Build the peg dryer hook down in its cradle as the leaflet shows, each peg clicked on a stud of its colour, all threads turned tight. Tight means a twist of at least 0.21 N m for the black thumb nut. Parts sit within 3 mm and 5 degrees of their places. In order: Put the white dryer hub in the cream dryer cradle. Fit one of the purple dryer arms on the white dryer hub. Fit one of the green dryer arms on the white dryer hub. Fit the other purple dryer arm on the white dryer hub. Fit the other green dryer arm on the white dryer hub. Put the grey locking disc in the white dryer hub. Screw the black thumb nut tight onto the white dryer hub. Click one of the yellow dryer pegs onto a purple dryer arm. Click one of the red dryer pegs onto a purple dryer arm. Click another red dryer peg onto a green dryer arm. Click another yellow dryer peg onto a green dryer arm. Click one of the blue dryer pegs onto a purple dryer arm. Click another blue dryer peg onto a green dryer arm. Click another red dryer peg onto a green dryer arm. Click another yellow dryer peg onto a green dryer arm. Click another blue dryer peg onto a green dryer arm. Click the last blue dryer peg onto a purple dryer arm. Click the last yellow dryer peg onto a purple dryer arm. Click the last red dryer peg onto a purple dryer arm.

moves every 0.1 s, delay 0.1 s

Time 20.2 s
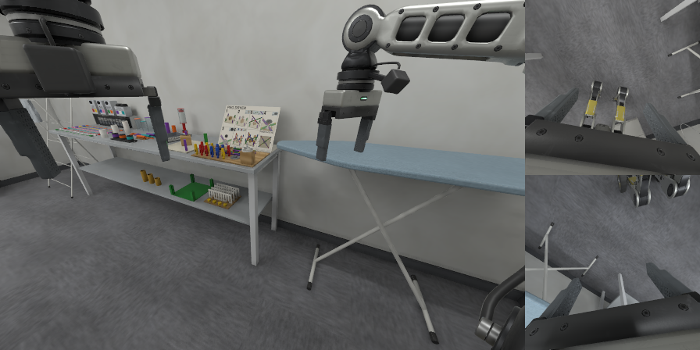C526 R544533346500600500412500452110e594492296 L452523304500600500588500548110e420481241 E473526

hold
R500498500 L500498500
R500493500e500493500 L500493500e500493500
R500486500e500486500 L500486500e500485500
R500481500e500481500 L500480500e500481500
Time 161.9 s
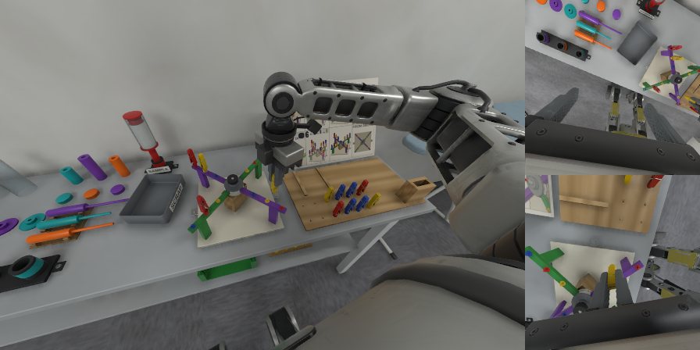C545 R506584329501600500561499421011e577536327 L408515297500600500591500542110e397483230 E476545

R450487491500484501500
R451488491500485500500
R452491491500485500500
R456495492500486501500
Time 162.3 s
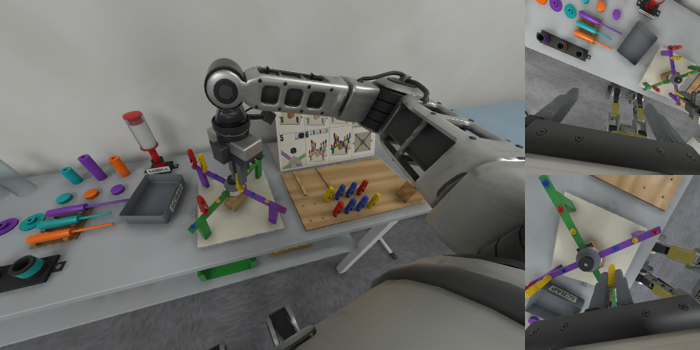C545 R484578325501600500578499437011e554534331 L408515297500600500591500542110e397483230 E476545

R472508495500492501500e474501498
R489519499501497501500e493505499
R498516500
hold
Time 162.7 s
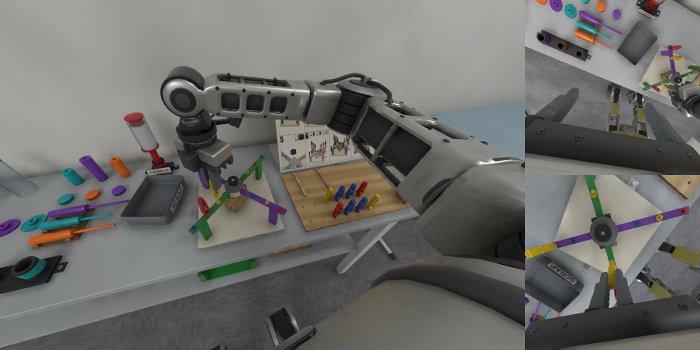C545 R471582322500600500586500448011e542536331 L408517297500600500591500542110e396483229 E476545

hold
hold
R500502500
R500504500
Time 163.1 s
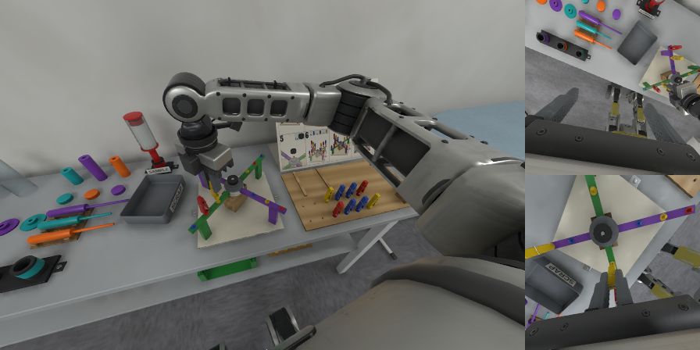C545 R471583322500600500586500448011e542536331 L408516297500600500591500542110e397483229 E476545

R500504500
R500505500
R500507500
R500510500
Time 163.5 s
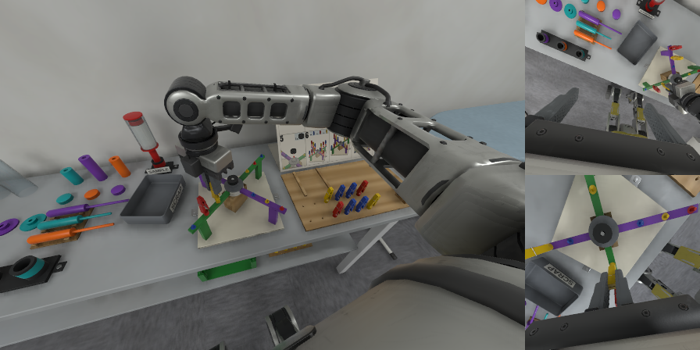C545 R471584322500600500586500448011e542537331 L408516297500600500591500542110e397483229 E476545

R501513500
R501516500
R501514500
R501512500
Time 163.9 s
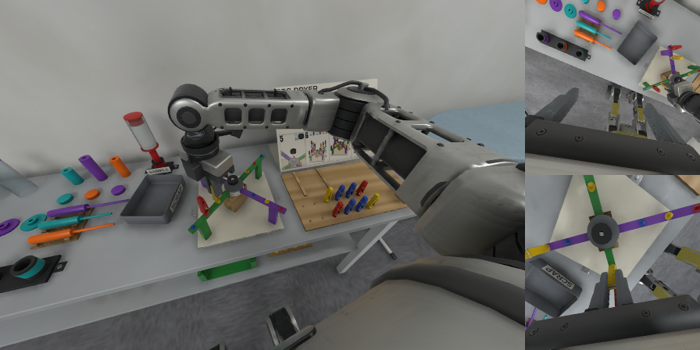C545 R471587322499600501586501448011e542538331 L408516297500600500591500542110e396483230 E476545

R500505500
R501499500
R501498500
R500497500
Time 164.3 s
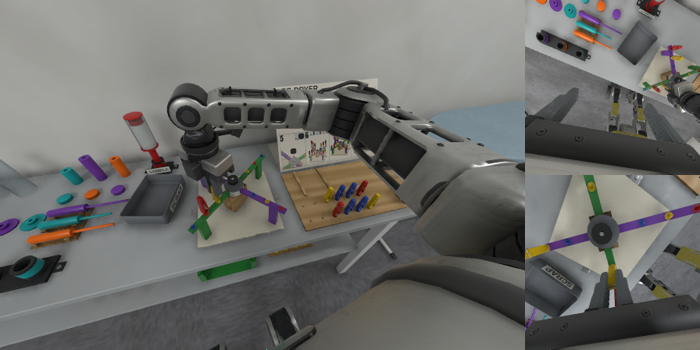C545 R471586322500600500586500448011e542538331 L408516297500600500591500542110e397483229 E476545

hold
hold
hold
hold
R500501500
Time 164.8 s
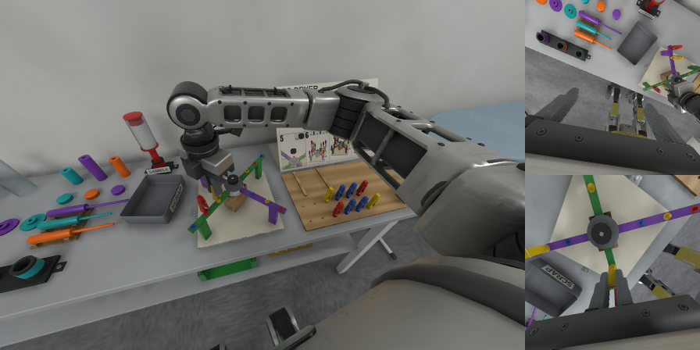C545 R471586322500600500586500448011e542538331 L408516297500600500591500542110e397483229 E476545

R500502500500500500513
hold
hold
hold
R500498500
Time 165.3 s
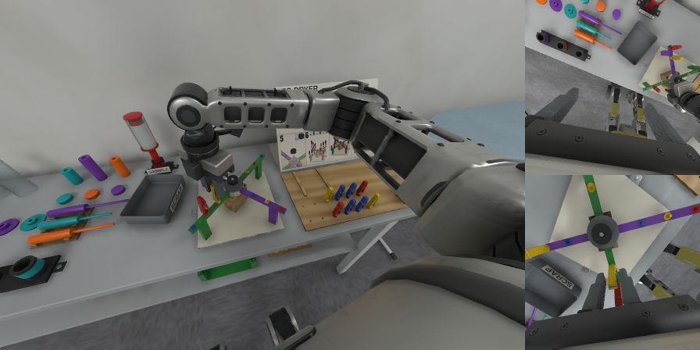C545 R471586322500600500586500448024e542538331 L408516297500600500591500542110e397483229 E476545

R500488500
R500476500
R501466500
R505465500500501500500
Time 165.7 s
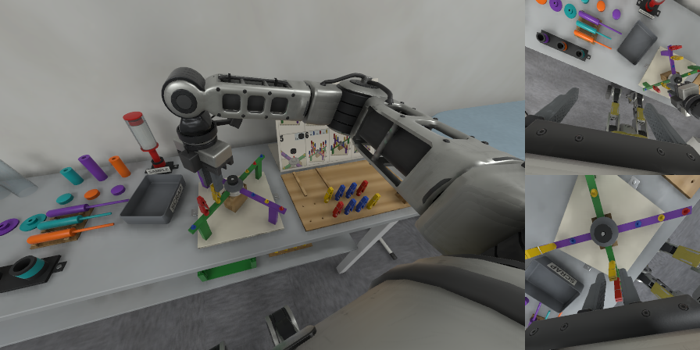C545 R471581322500600500586500448024e542535331 L408516297500600500591500542110e397483229 E476545

R521480501500505500500
R539498502500509499500
R548509502499511500500e547504499
R549514502499512500500e551504496
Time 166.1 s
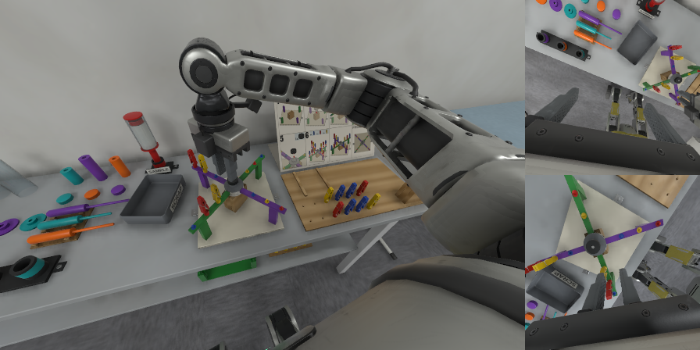C545 R483572323500600500580500441024e550532332 L408516297500600500591500542110e397483229 E476545

R548515502500512500500 Le501500500
R548514502500511499500e548508488
R549515502500511499500e549509483 Le499497499
R549516502500511500500e549508478
